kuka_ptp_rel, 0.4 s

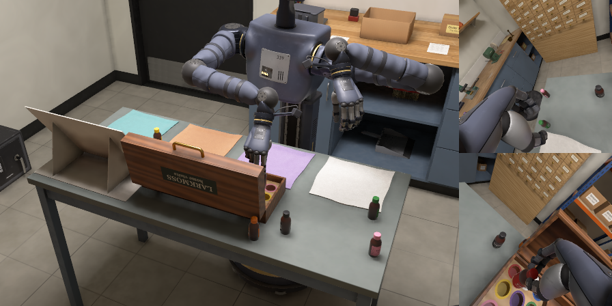R joints 88 -8 -90 81 -127 79 -105, 512 195 968, -1 0 -100, 95 31 -1, 13, tips 15 32 124, 24 59 126, 6 60 125, -10 43 56, -22 42 51. L joints 137 83 -103 138 80 -115 94, 360 378 1122, 0 0 -100, -65 -76 0, 36, tips 15 -22 125, 21 -73 125, 4 -73 125, -13 -73 122, -28 -74 110. Torso joints 675. Base. Camera 1613 860 1885, -67 -49 -56, -58 82 -1

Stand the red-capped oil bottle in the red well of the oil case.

R: PTP_REL {A1 -1.57, A2 -2.54, A3 -1.26, A4 -8.34, A5 -0.28, A6 -4.55, A7 -3.92}
R: GRIP(0.3)
L: GRIP(36.3)
